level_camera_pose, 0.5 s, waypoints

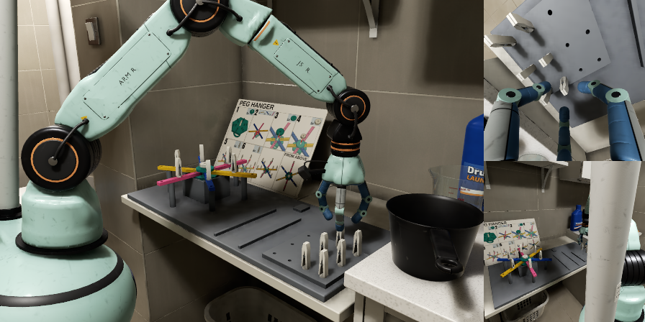R 210 380 832, 0 100 1, 32 0 95, 49, tips 0 -32 146, 28 16 146, -28 16 146. Base. Camera 479, -1 28 96, 100 2 0
R553595458500600501532500595049t500500500i500500500m500500500 B500500500

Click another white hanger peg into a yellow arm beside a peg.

R552602458500600500530500595011t500517500i482490500m517490500
